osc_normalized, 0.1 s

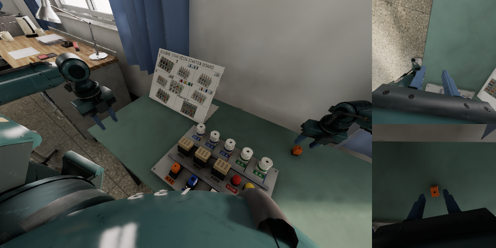R 608 -274 80, 18 1 -98, 4 -100 0, 44. L 301 447 178, 2 -2 -100, 98 -21 2, 40. Base. Head 25 47. Camera 102 34 550, 62 29 -73, 42 -91 0

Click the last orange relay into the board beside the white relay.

[0.002, 0.000, -0.004, 0.000, 0.000, 0.000, 0.20, 0.000, 0.001, -0.004, 0.000, 0.000, 0.000, 0.28, 0.000, 0.000, 0.000, 0.000, 0.000]
